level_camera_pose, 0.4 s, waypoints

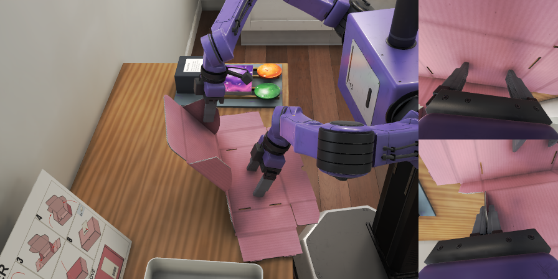R -62 833 985, -18 98 -8, 18 -4 -98, 7. L 59 961 859, -38 92 -4, 12 0 -99, 84. Base. Camera 980, -5 68 73, 100 7 0
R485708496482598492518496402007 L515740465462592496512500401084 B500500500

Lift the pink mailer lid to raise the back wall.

R479710495476597491518496402000 L515742464463593495513500401084
